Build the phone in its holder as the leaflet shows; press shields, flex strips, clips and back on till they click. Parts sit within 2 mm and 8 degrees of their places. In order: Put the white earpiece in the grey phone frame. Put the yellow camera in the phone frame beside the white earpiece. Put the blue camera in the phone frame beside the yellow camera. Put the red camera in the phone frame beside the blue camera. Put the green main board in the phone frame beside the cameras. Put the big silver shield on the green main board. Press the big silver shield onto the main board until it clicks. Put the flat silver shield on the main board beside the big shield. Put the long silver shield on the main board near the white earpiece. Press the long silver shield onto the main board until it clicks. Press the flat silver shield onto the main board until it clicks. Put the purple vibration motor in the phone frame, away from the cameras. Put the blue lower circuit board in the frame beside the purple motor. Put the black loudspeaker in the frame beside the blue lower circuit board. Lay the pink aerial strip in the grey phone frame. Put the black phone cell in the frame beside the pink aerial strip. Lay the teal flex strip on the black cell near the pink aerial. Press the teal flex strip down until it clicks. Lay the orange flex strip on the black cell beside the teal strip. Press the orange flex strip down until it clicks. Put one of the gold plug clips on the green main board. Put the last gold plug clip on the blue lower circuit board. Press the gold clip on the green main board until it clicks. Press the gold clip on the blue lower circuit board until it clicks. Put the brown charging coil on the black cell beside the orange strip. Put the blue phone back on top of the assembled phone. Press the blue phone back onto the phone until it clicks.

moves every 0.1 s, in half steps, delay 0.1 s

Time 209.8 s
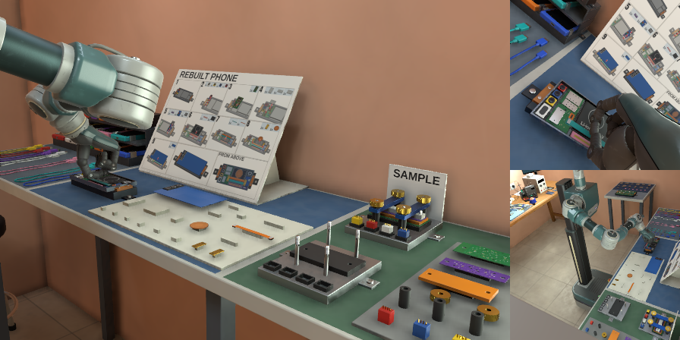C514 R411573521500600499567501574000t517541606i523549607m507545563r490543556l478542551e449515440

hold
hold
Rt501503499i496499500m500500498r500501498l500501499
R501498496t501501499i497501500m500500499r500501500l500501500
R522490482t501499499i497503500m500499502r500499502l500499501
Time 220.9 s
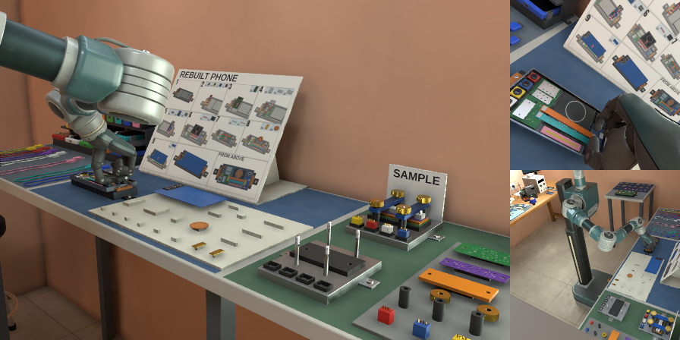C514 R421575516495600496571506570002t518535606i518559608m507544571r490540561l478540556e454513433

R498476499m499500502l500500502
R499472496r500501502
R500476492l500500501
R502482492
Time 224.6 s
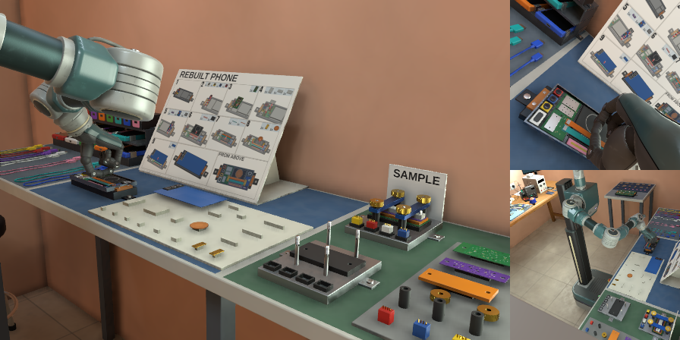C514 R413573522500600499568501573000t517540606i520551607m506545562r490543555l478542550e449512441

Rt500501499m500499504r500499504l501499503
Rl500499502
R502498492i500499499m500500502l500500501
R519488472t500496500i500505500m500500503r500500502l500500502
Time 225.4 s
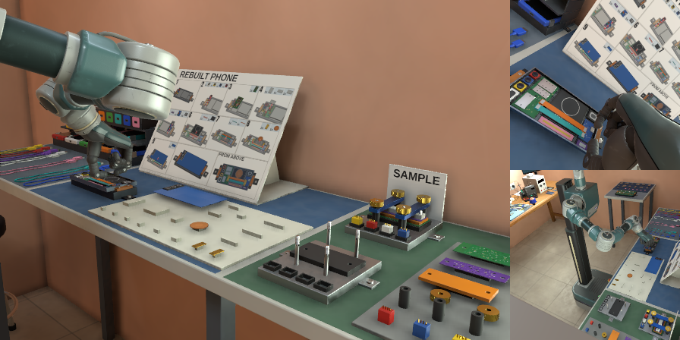C514 R423570509500600499568501573012t517528607i518566608m506544573r490540564l478540557e457510430

R577494398i499501500l501499502e547474376
R574496399t500500499e536476373
R574496399e524474370
R574498399e513472364
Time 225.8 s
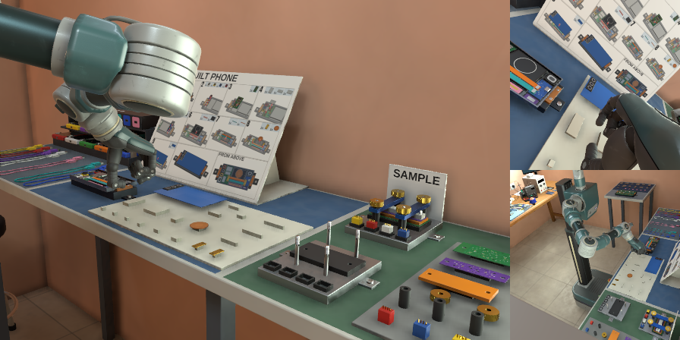C514 R439569487500600500568500574016t517525607i517569608m506544574r490540566l479539559e467505404

R576500400e501470365
R577504398e490464367
R575506397
R574506399
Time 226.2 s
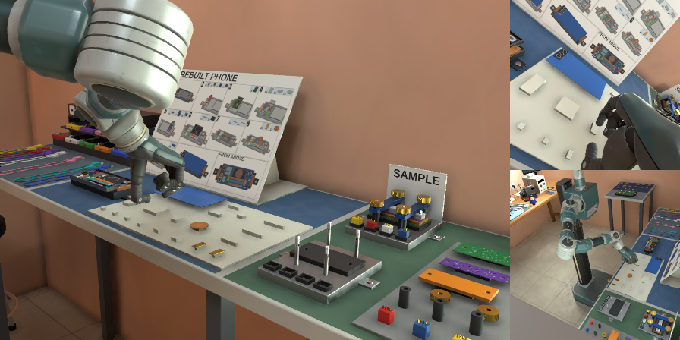C514 R456569465500600499568501574016t517525606i517569608m506544574r490540566l479539559e468499375

R573508401
R569508410
R559510422
R542518442
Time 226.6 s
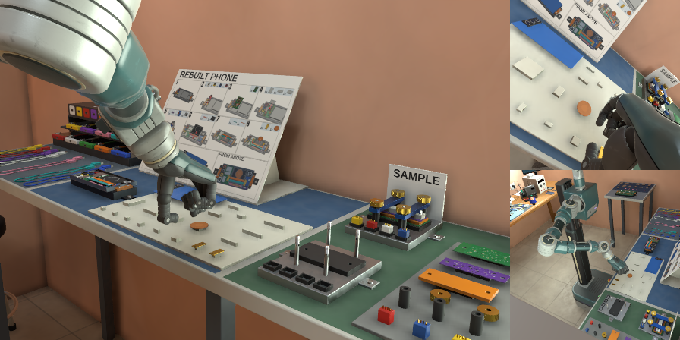C514 R471571445500600499568501574016t517525606i517569608m506544574r490540566l479539559e460492352

R526520462
R511512483
hold
hold
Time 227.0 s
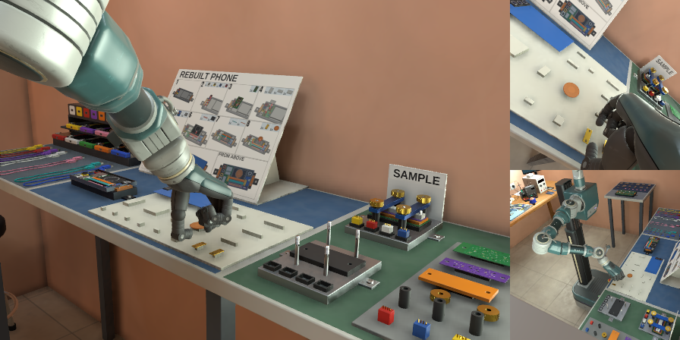C514 R476574438500600499567501574016t517525606i517569608m506544574r490540566l479539559e456490345

R496508505
R496518507
R496522505
R497518503
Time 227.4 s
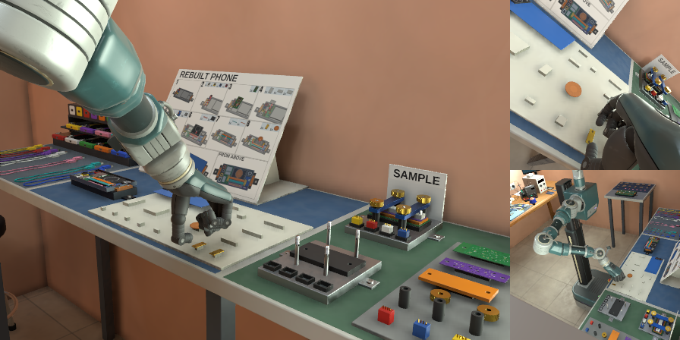C514 R476577438500600499568501574016t517525606i517569608m506544574r490540566l479539559e457491346

R498512501
R498508499
hold
hold
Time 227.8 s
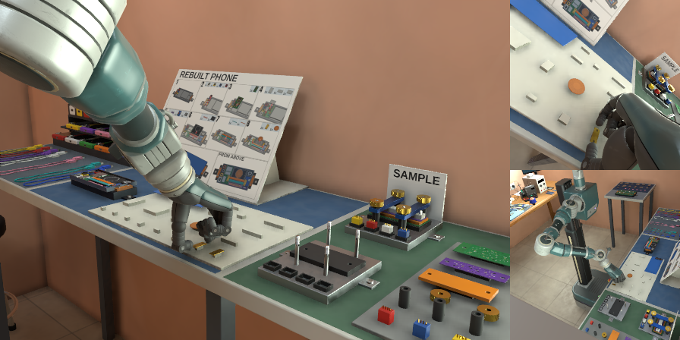C514 R476579438500600499568501574016t517525606i517569608m506544574r490540566l479539559e457492347

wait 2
Rt500503500i500497500
Rt500505500i500495500
Ri500495500
Ri501495500
Rt500499500i500499500
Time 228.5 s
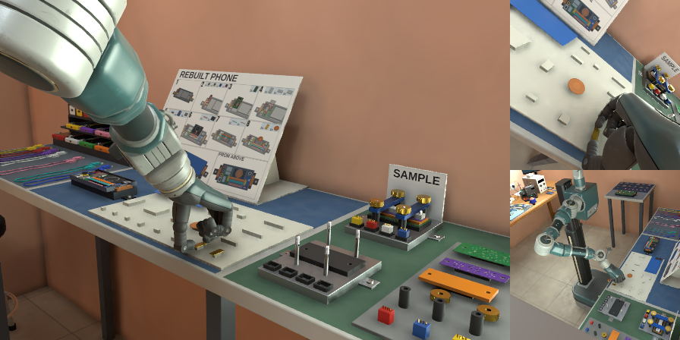C514 R476579439500600499568501574010t517529607i517564608m506544574r490540566l479539559e457492347

Rt500499499i500497498m500500499
Rt500501499i500497498m500500497r500500497l500500498
R498494499t501503499i501495498
R496488501m500500497r500500497l500500497
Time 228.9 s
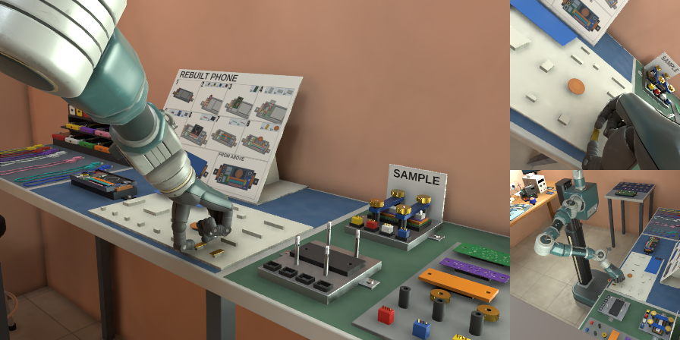C514 R476579439500600499568501574009t517529606i518563607m506544572r490540564l479539558e457492347

R496482501m500500497r500500497
R498478499m500500497r500500497l501501498
R498476499t500503498m500500497l501501498
R496478499m500500497r500501498l500501498
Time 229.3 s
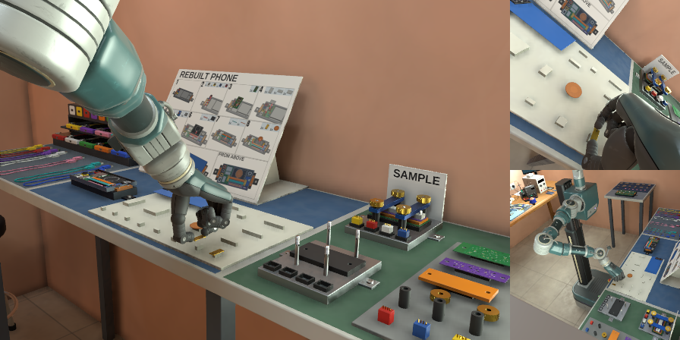C514 R476575439500600499568501574009t518529607i518562608m506544569r490540561l479540556e457491346

R498484499
hold
hold
hold
R479488523
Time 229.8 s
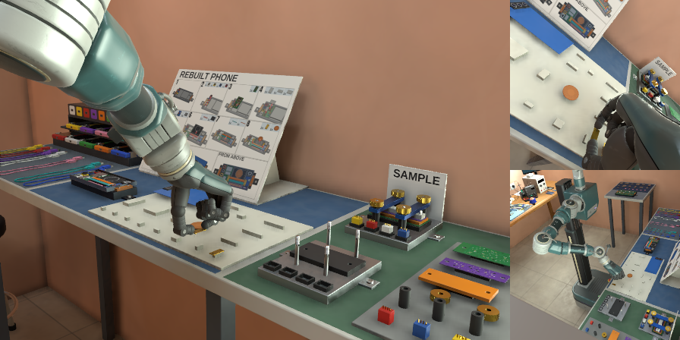C514 R476573438500600499568501574009t518530607i518563608m506544566r490541559l479540554e456490345

R458478548
R438476573500500500500e532514560
R426482588499502502500e541518587
R419486597
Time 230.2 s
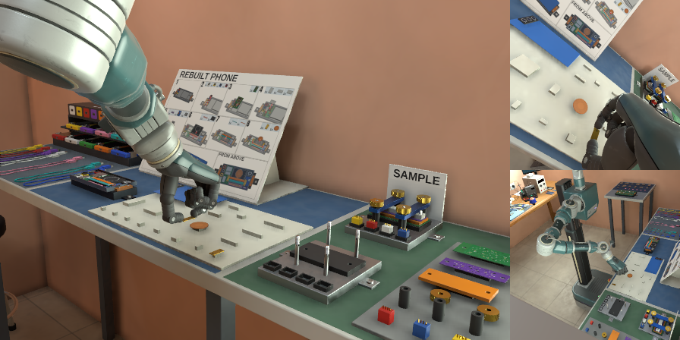C514 R469570447499600499568501574009t518530607i518563608m506544566r490541559l479540554e460492352

R419490597
R419492597
R419492597499500502500e517528626
R417494596e507524629
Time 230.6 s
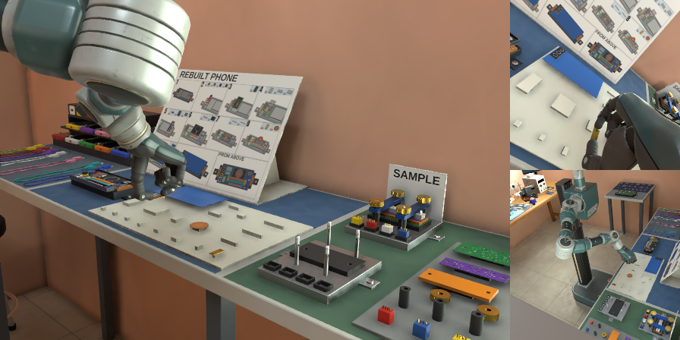C514 R453567469499600499568502573009t518530607i518563608m506544566r490541559l479540554e468499376

R419496597e495526628
R419498595502502501500e483524626
R419498595e473522624
R419500595499500502500e464520621
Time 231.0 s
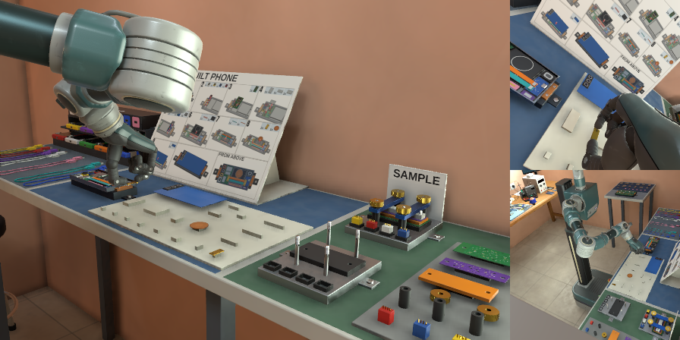C514 R436567489498600499569502573009t518530607i518563608m506544566r490541559l479540554e467504405

R419502597e455520614
R419504597e443518613
R419506595500502500500e437516604
R426508586e435514591
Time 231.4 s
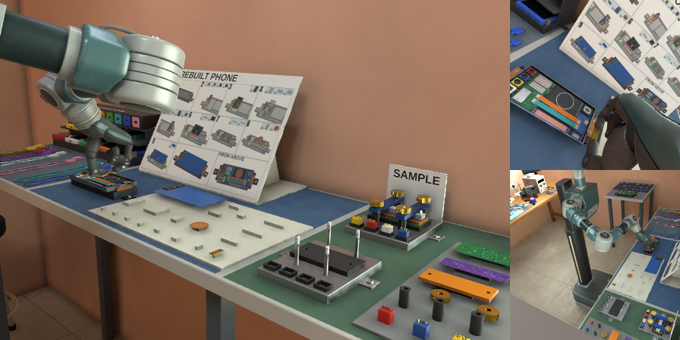C514 R419567510497600498569504573009t518530607i518563608m506544566r490541559l479540554e458508430

R435512577501500502500e438514573
R449518558e449514553
R466522538
R482516518
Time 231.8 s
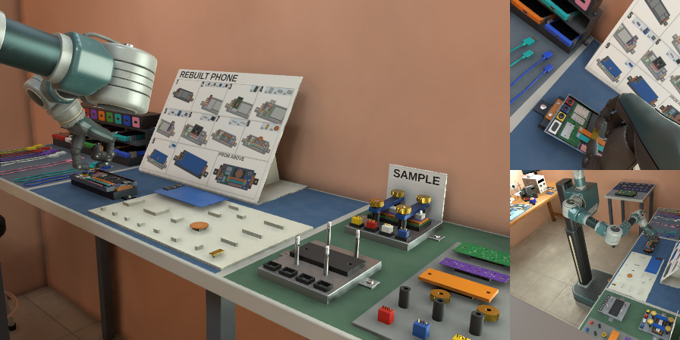C514 R406570527495600498569505572009t518530607i518563608m506544566r490541559l479540554e445511447

hold
Rt499502498m500500499r499501499l500500499
hold
hold
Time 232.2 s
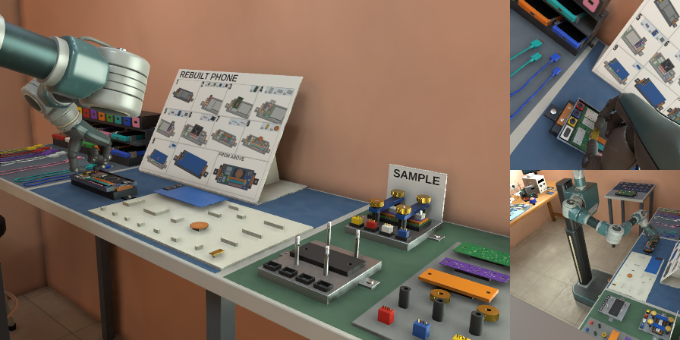C514 R404572530496600498569504572009t518530607i518563608m506544566r490541559l478540554e442512449

hold
R498502499
R500506500
R500510500
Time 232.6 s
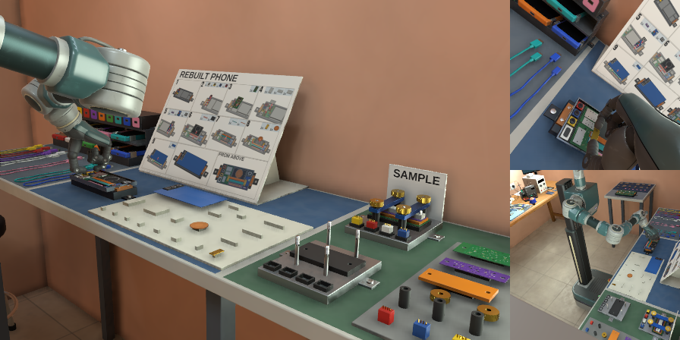C514 R404573529495600499569504572009t517530606i518563608m506544565r490542558l478540553e442512449

R498510499
R498508499
R498506499
hold
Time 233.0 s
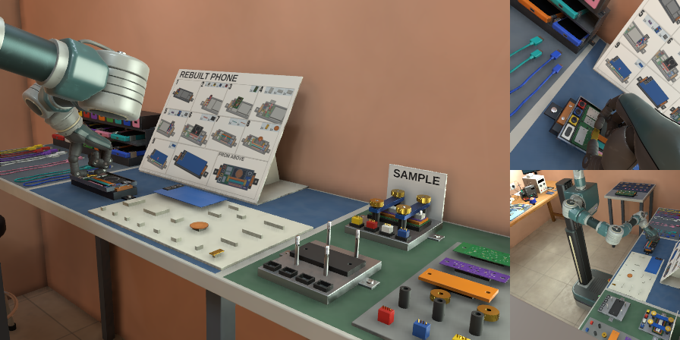C514 R404575530495600499569504572009t517530606i518563608m506544565r490542558l478540553e442513449

hold
R498498501
hold
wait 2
Rt500501499i501498499
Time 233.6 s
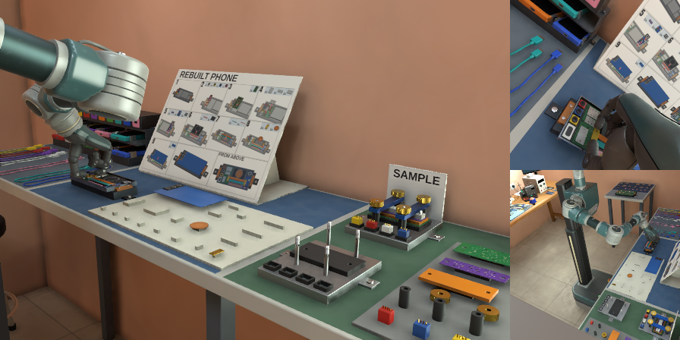C514 R404575530496600499569504572009t517530606i518563608m506544565r490542558l478540553e442514449

Rt501500500i500499500
Rt500499500i500501500
Rt500498500i500502500
Rt500497500i500503500
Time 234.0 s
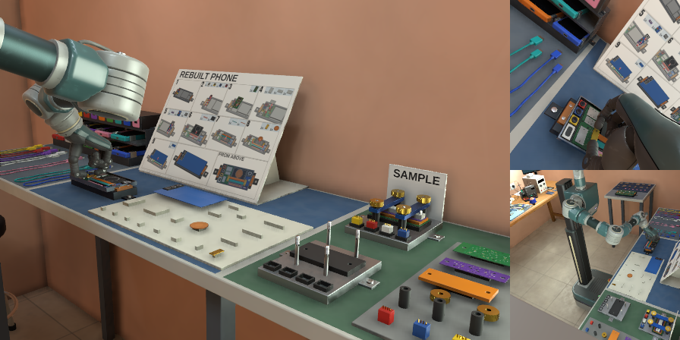C514 R404575530495600499569504572009t517529607i518563608m506544565r490542558l478540553e442514449

Ri500503500
Ri499503500
Rm500500504r500498503l500500502
R499498498m500500506r500499505
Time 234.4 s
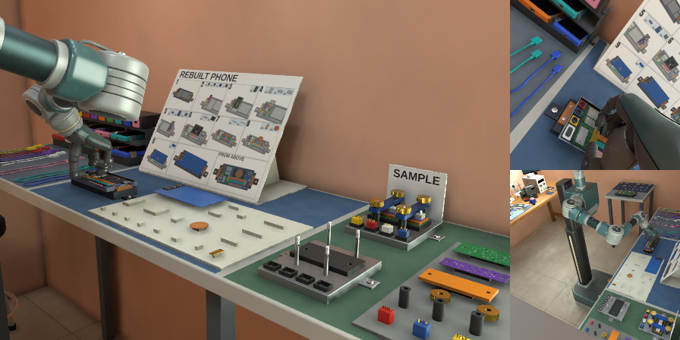C514 R404575530496600499569504572014t517527607i518567608m506544566r490542558l478540553e442514449

R498494499m500500506r500500504l501498503
R498486499m500500505r500501503l501498503
R499476498r500500502l501499504
R500472494r500500502
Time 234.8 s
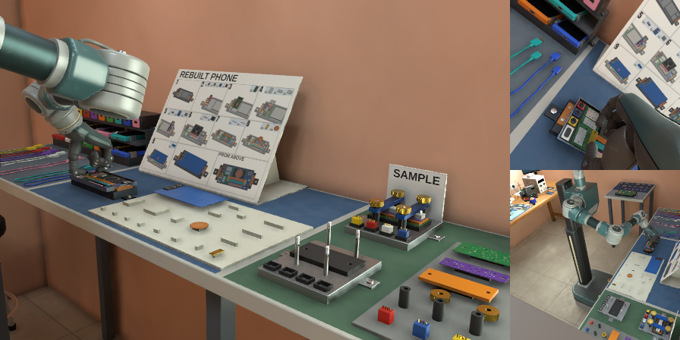C514 R404573530495600499569504572014t517526607i517567608m506544573r490541563l479538557e442513449

R503476490m500500501
R503484490r500499501
Rr500499501
hold
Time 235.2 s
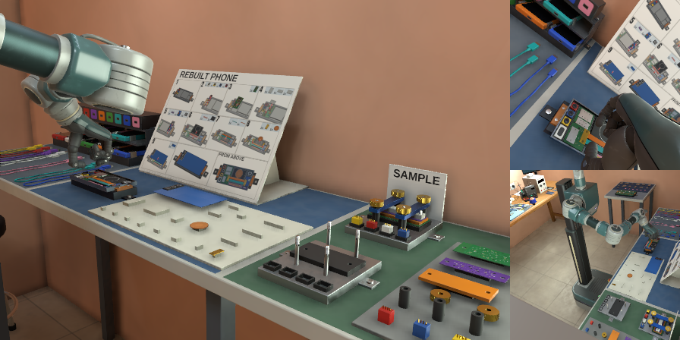C514 R405569528496600499569504572014t517526607i517567608m506543574r490541565l479539559e444511448

hold
hold
R518494476t500499500i500501500e522490482
R540492449e545488455
R565494421501500498500e562490425
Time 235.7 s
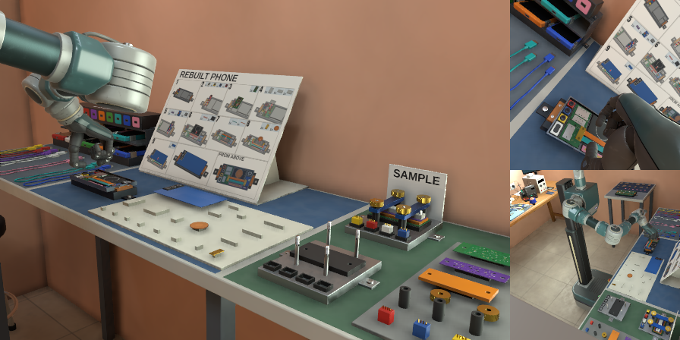C514 R407568525496600499569504572015t517526607i517568608m506543574r490540566l479539559e446510446

R577498404e569490402
R583500396e567488387
R585502396e559484378
R583504397499498498500e550480373
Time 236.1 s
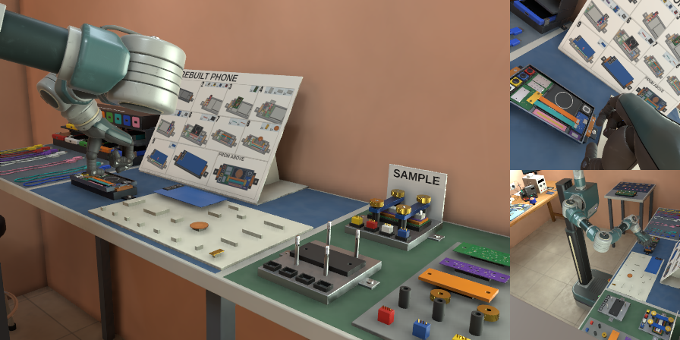C514 R424567504496600499569503572016t517526607i517568608m506543574r490540566l479539559e460508426

R583504397e540478368
R583504397e528474364
R583504396501500498500
R583504397
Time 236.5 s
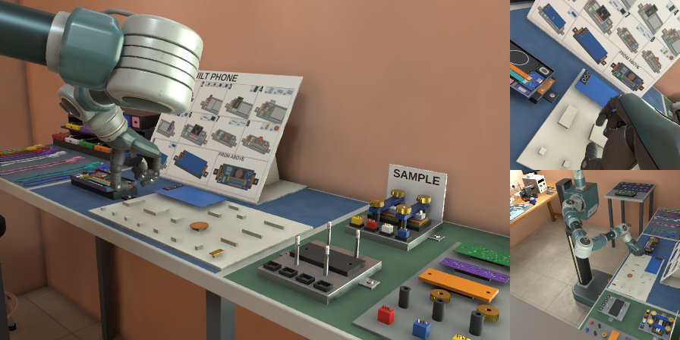C514 R442568482497600499568503573016t517526607i517568608m506543574r490540566l479539559e468503398

R583506396499500498500
R583506397
R583508397e470460376
R585508398501500498500e462458389
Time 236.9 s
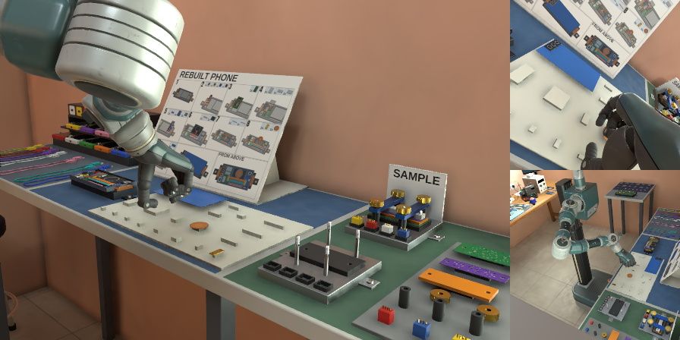C514 R460570460498600499568502573016t517526607i517568608m506543574r490540566l479539559e466497368

R585508398
R577508404
R567510416
R550510438501498498500
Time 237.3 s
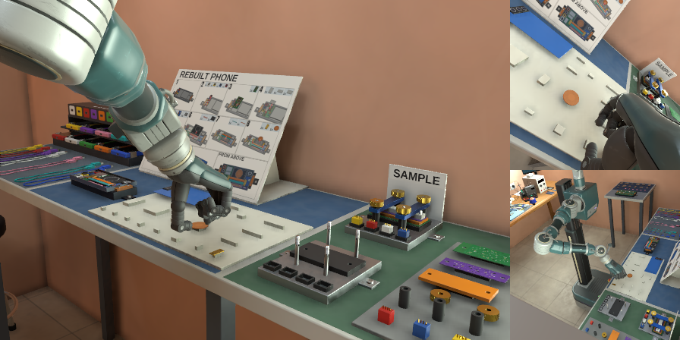C514 R478572438499600499568501573016t517526607i517568608m506543574r490540566l479539559e457490347

R533512458
R515508479
R504502493
hold
